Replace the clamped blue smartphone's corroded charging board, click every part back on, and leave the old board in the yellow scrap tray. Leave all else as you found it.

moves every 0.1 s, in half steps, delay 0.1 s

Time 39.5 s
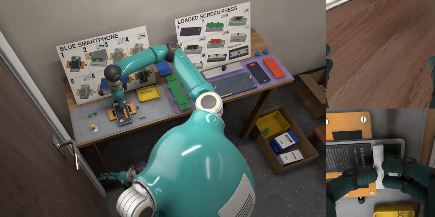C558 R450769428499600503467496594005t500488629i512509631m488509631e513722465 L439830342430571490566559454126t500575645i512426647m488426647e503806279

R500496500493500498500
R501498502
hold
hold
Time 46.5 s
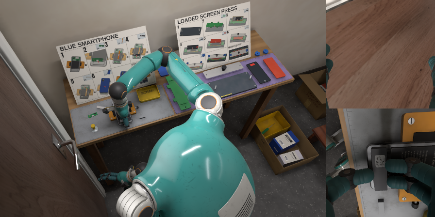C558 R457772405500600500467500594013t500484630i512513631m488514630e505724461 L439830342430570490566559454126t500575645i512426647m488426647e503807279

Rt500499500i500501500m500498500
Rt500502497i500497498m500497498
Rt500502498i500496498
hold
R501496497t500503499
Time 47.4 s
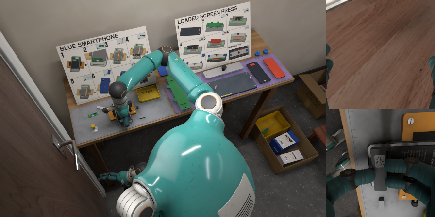C558 R457771405500600500467500594010t500485629i512512631m488512630e505724461 L439830342430570490566559454126t500575645i512426647m488426647e503807279

R500494500
R500496500
R500496500
R500496500
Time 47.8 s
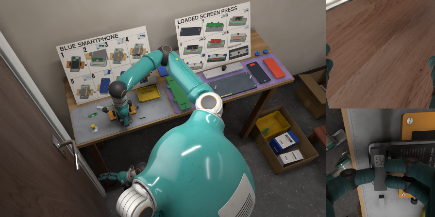C558 R457770405500600500467500594010t500485630i512512631m488512631e505723461 L439830342430570490566559454126t500575645i512426647m488426647e503807279

R500496500
R500496500
R498496501
R498496501
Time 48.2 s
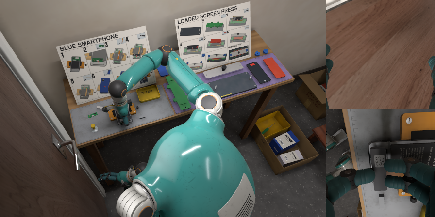C558 R457769405500600500467500594010t500485630i512512631m488512631e505723460 L439830342430570490566559454126t500575645i512426647m488426647e503807279

R500496500
hold
hold
hold
R488492495500496500500
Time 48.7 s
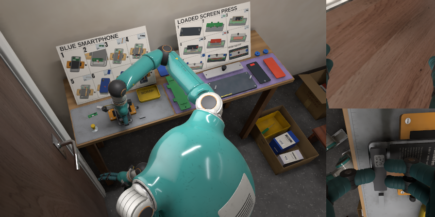C558 R457768405500600500467500594010t500485630i512512631m488512631e505722460 L439830342430570490566559454126t500575645i512426647m488426647e503807279

R472486490500492500500
R450490482502482499500
R435498474502470499500
R429508472500464500500
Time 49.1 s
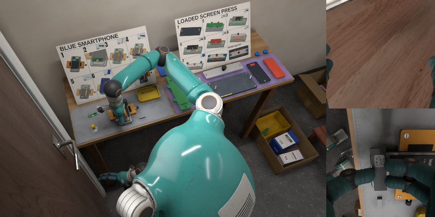C558 R451766403500600500460500592010t500485630i512512631m488512631e500721457 L439830342430570490566559454126t500575645i512426647m488426647e503807280

R434520475500466500500
R452534481501474502500
R474542489499482503500
R491534497
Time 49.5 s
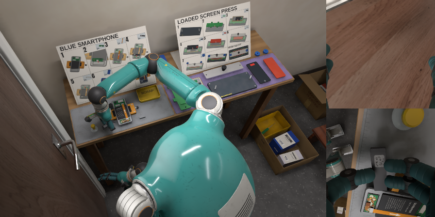C558 R437770397501600500440500580010t500485630i512512631m488512631e490724448 L439830342430571490566559454126t500575645i512426647m488426647e503807280

R497520499501498502500
R500512500
R502510499
hold
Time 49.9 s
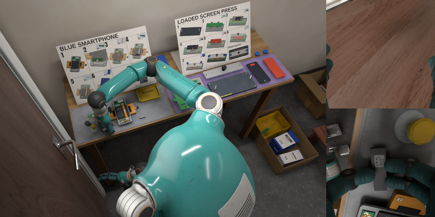C558 R436776397500600500436500577010t500485630i512512631m488512631e490727448 L439830342430571490566559454126t500575645i512426647m488426647e503807280

hold
Rt500502499i500498499m500499499
Rt500501500i500499500m500499500
Rt500498500i500502500m500502500
Rt500497500i500503500m500503500
Rt500495500i500505500m500505500
R500502500t500492500i500510500m500510500
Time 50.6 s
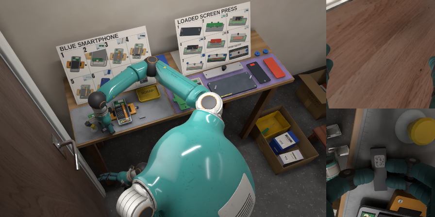C558 R436776397500600500437500577014t500483629i512514631m488514631e490727448 L439830342430571490566559454126t500575645i512426647m488426647e503807279

Rt500494500m500508500
hold
Ri500502500
hold
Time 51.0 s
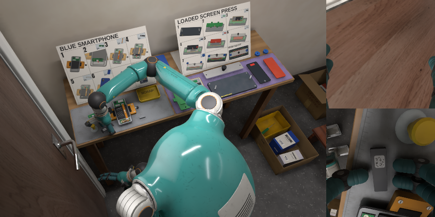C558 R436776397500600500437500577029t500476629i512523631m488522631e490727448 L439830342430570490566559454126t500575645i512426647m488426647e503807279

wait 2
R500496500
R500492500
R501482504500504500500
R505470511500514500500
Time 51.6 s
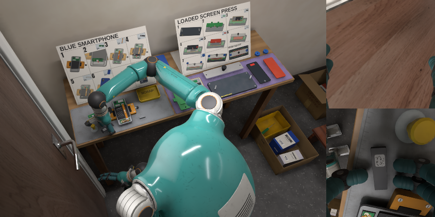C558 R436775397500600500437500578030t500476629i512523631m488523631e490727448 L439830342430571490566559454126t500575645i512426647m488426647e503807279

R509468522500530500500
R516478537500548500500
R520488544500560500500
R522494543500566500500e532490528
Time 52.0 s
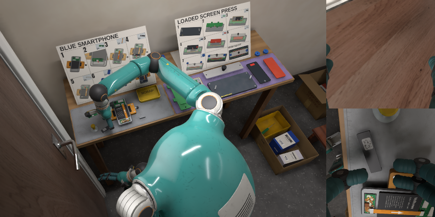C558 R439770403500600500460500592030t500476629i512523631m488523631e493724451 L439830342430571490566559454126t500575645i512426647m488426647e503807279

R521498540500566500500e531490526
R518500538500564500500e530494524
R516500537500564500500e527496521
R516500537500564500500
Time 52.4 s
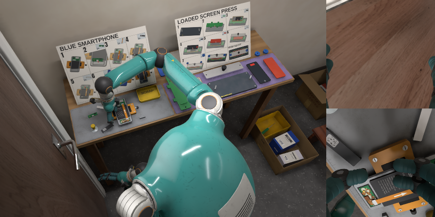C558 R443769411500600500508500600030t500476629i512523631m488523631e500722457 L439830342430570490566559454126t500575645i512426647m488426647e503807279

R518502536500564500500
R518500536500564500500
R519500540500566500500
R522500543500566500500
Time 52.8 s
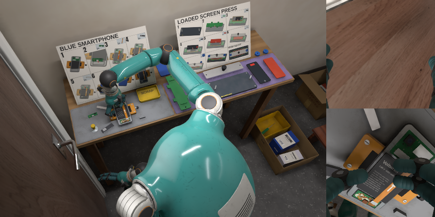C558 R446769418500600500548500588030t500476629i512523631m488523631e506722461 L439830342430570490566559454126t500575645i512426647m488426647e503807279

R522500543500558500500
R519500542499548498500
R514500531499532498500
R507500515500514500500
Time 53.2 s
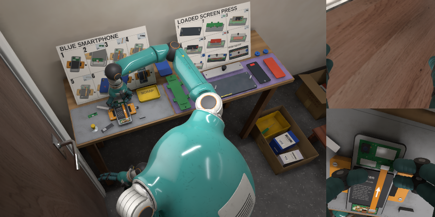C558 R451769428500600500583500556030t500476629i512523631m488523631e514721466 L439830342430571490566559454126t500575645i512426647m488426647e503807279

hold
hold
R498506501t500505500i500496500m500496500
R499512503t500506500i500495500m500495500
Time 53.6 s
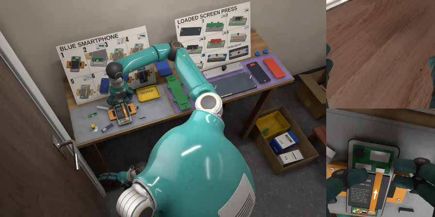C558 R452769429500600500584500554030t500476629i512523631m488523631e516721466 L439830342430570490566559454126t500575645i512426647m488426647e503807279

R498516501i500495500m500495500
R500512500t500500499i500499499m500499499
R500508500t500503498i500497498m500497498
R500506500t500498500i500499500m500499500
